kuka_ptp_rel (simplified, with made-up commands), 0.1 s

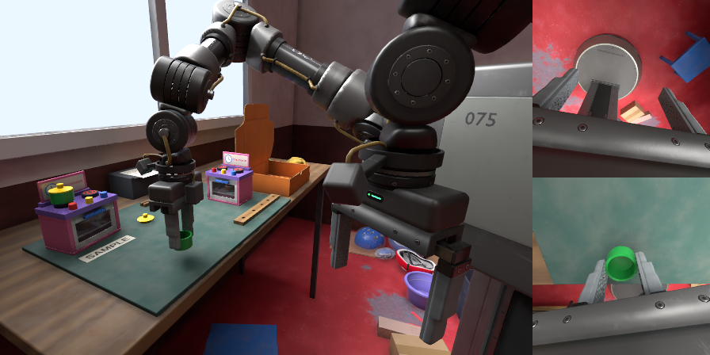R joints -46 137 31 117 -54 16 14, 463 -376 857, 0 0 -100, -65 -76 0, 39. L joints 131 -8 -102 122 -53 26 -136, 315 -37 931, 0 0 -100, 0 -100 0, 110. Torso joints 596. Camera 537 125 1122, -44 -85 -28, -89 46 2

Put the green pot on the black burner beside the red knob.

R: PTP_REL {A1 4.01, A2 -2.73, A3 -2.61, A4 0.61, A5 -1.88, A6 0.89, A7 -6.84}
R: GRIP(36.3)
L: PTP_REL {A1 -0.03, A2 0.08, A3 -0.04, A4 0.04, A5 0.01, A6 -0.03, A7 -0.05}
